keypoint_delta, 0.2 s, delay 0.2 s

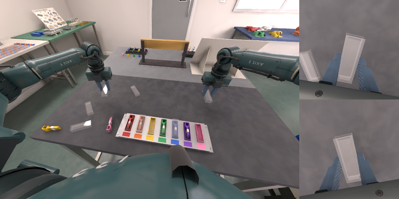R 311 391 420, 0 100 -1, 99 0 -16, 30. L -252 390 465, -1 100 0, 99 1 12, 30. Base. Head 13 46. Camera 469, 0 72 70, 100 0 0

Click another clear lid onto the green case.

R500500500509500499491500501 L592500441496500493512501503 B500500500
